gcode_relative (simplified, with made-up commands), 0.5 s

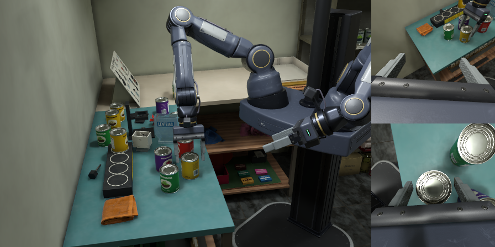R 446 -200 76, 21 27 -94, 79 -61 0, 83. L 458 152 283, 44 -74 -51, -90 -37 -24, 110. Base. Camera 1189 619 766, -60 -67 -44, -73 68 -4

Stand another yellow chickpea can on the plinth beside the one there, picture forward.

T1 G91 G1 X0.2 Y-0.2 Z-21.4 A0.1 B0.1 C0.1 S83.1
